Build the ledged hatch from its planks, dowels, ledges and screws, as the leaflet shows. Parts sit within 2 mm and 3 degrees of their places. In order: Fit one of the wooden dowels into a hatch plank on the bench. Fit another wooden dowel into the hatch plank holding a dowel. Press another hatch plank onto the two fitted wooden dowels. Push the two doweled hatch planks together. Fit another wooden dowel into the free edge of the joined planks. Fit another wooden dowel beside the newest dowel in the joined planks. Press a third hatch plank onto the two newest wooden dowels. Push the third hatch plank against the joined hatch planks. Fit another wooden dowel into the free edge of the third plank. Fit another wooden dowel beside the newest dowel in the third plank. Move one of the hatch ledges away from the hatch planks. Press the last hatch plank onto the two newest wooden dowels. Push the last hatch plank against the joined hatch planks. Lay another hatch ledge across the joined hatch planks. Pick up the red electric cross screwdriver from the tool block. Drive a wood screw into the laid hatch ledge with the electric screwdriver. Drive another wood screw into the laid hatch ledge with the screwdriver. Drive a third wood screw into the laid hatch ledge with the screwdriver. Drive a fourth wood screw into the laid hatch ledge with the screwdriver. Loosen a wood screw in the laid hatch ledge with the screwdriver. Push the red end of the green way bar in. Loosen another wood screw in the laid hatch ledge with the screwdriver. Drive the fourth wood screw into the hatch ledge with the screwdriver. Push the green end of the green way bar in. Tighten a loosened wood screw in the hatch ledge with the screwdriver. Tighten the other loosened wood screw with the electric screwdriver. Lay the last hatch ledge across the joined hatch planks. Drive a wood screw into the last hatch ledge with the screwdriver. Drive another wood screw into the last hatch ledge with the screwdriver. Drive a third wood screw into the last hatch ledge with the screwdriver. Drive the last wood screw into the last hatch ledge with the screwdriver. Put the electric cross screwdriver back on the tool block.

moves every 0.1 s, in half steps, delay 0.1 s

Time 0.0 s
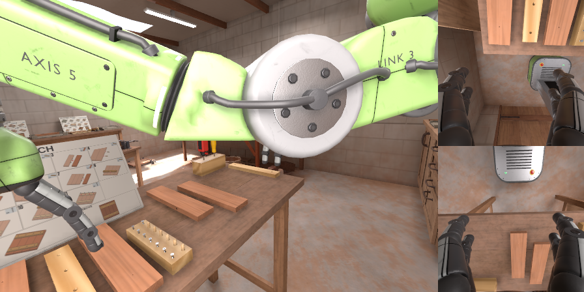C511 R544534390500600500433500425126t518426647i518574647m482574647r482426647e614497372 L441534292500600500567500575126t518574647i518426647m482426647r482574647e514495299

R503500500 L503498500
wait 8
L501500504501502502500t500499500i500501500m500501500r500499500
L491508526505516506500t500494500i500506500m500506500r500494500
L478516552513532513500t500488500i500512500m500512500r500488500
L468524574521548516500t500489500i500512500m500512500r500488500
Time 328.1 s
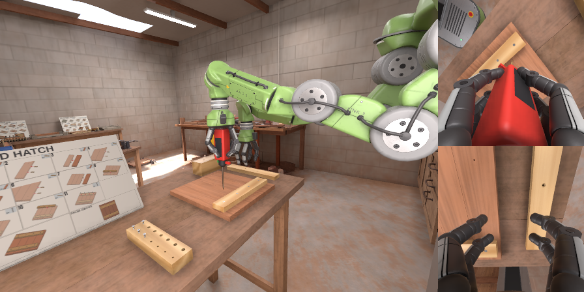C511 R528563472500600500561500579056t518459646i518531646m482532646r482468646e599509442 L500537415500600500400500494018t521516644i518482645m482484645r482518645e558496370

R486506470500476500500
R489504478498484501500 L502498499
R496500485498490501500
R499498493m500501500
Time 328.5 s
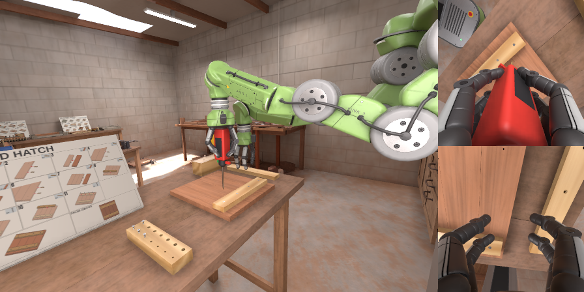C511 R525564466500600500548500588060t518461647i518538647m482537647r482463647e598509440 L499537415500600500400500494018t521516644i518482645m482484645r482518645e558496370

hold
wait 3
R503500500 L503496500
R504500502
hold
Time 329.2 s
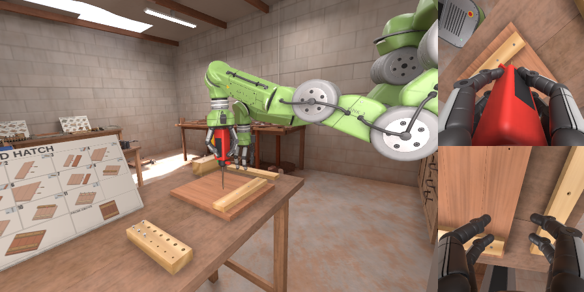C511 R525564466500600500547500588061t518461647i518538646m482538647r482462647e598509440 L499537415500600500400500494018t521516644i518482645m482484645r482518645e558496370

hold
hold
B503501497
B511502488
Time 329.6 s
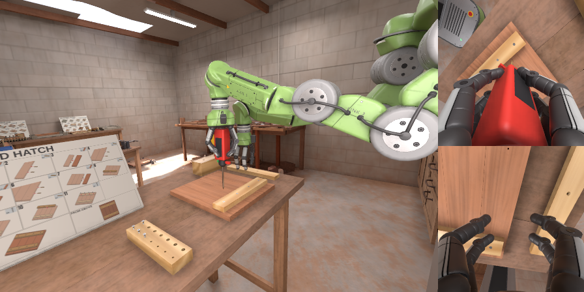C511 R525564466500600500547500588061t518461647i518538646m482538647r482462647e598509440 L500537416500600500400500494018t521516644i518482645m482484645r482518645e558496370

B523504474
B534506462
L494504505 B542507454
B546507450
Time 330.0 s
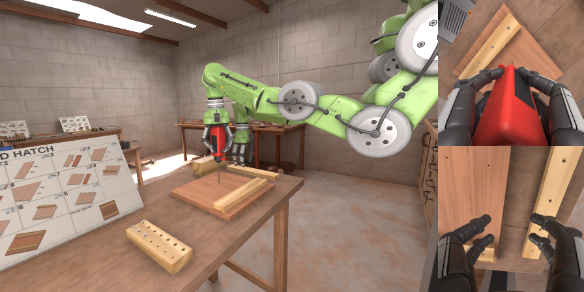C511 R524564478500600500554500584061t518461647i518538646m482538647r482462647e594509446 L494537430500600500400500502018t521516644i518482645m482484645r482518645e550496378

R500500500 B545507450
B540506455
B531505464
B520503477
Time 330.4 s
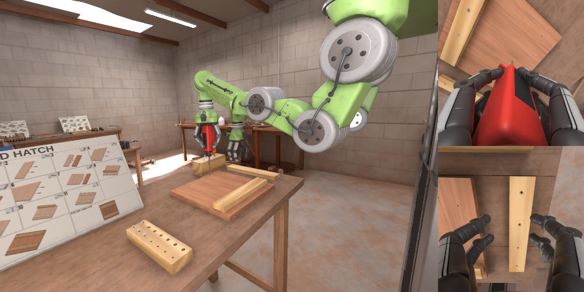C511 R522565502500600499566500575061t518461647i518538646m482538647r482462647e588509460 L486538459501600499401501516017t521516644i518482645m482484645r482518645e533496400

B509502490
hold
hold
hold
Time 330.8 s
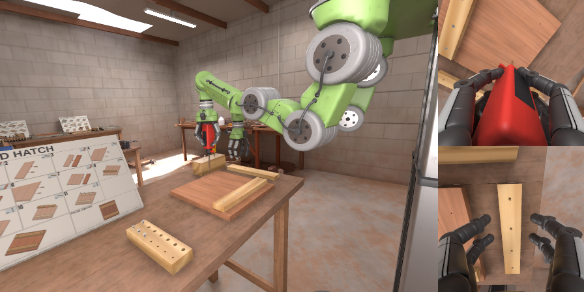C511 R523564504500600500567500574061t518461647i518538646m482538647r482462647e587509461 L486537461500600500402500518017t521516644i518482645m482484645r482518645e532496403

hold
hold
hold
hold
